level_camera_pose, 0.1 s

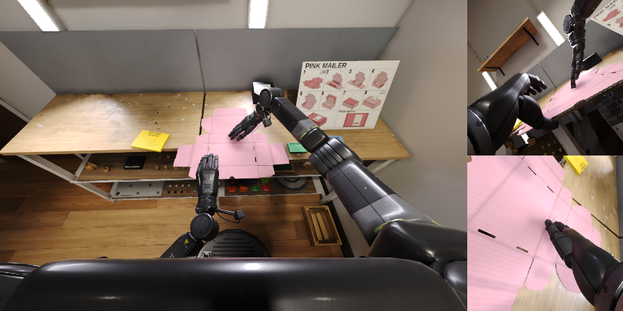R 90 571 492, 27 96 -2, -96 27 10, 32, tips 55 104 74, 27 143 97, 5 157 97, -17 145 97, -40 120 88. L -72 531 301, -1 61 79, 1 79 -61, 76, tips 15 0 124, 21 -92 125, 4 -92 125, -13 -92 121, -27 -92 108. Base. Head 0 54. Camera 588, 0 83 56, 100 0 0
R523643373527596498404527510032t500500500i500500500m500500500r500500500l500500500 L482633325499561579501579439076t500500500i500500500m500500500r500500500l500500500 B500500500 E500500

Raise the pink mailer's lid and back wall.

R523644373530595496405531510017i500501500m498491511l499502497 L482623328503569572497572431075t500499500r500501500l500499500
